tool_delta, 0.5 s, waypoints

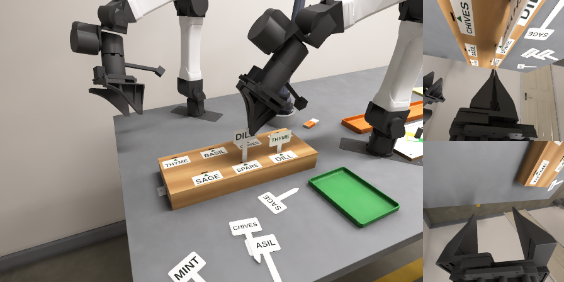R -229 298 645, 3 88 -48, 70 -36 -62, 75. L 85 293 507, -60 77 -24, 37 -1 -93, 0. Camera 1273, -2 53 85, 100 4 0

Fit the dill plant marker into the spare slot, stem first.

R500500500 L502500507500499500499
